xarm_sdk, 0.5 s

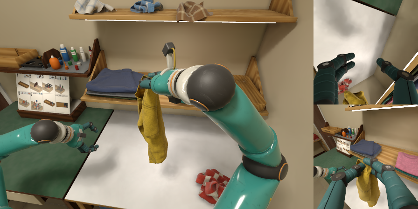R 450 -102 1383, 76 53 -38, 57 -82 -1, 0, tips 0 -8 145, 12 2 147, -12 10 145. L 479 169 1059, 59 -21 -78, 81 10 58, 51, tips 0 35 146, 12 -33 146, -12 -33 147. Base. Camera 47 -175 1601, 79 11 -60, 14 -99 -1
right.set_servo_cartesian([449.6, -102.0, 1383.3, -178.1, -67.8, 33.1])
right.set_gripper_position(0)
right.move_thumb(0.0, -7.6, 144.9)
right.move_index(11.5, 1.7, 147.2)
right.move_middle(-11.5, 9.6, 145.2)
left.set_servo_cartesian([479.4, 168.5, 1059.2, 143.4, 13.4, 87.6])
left.set_gripper_position(343)
left.move_thumb(0.0, 34.5, 145.6)
left.move_index(11.5, -33.4, 146.3)
left.move_middle(-11.5, -33.5, 146.8)
base.move(0.0, 0.0, 0.0)

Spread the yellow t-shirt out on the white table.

right.set_servo_cartesian([472.8, -100.8, 1385.2, -178.2, -67.9, 33.1])
right.move_thumb(0.0, 9.4, 135.9)
right.move_index(11.5, -14.3, 139.2)
right.move_middle(-11.5, -1.4, 141.2)
left.set_servo_cartesian([509.0, 168.2, 1087.1, 146.2, 31.5, 85.1])
left.set_gripper_position(342)
left.move_thumb(0.0, 34.6, 145.6)
left.move_index(11.5, -33.8, 146.4)
left.move_middle(-11.5, -33.3, 146.8)
base.move(0.3, 0.0, 0.0)
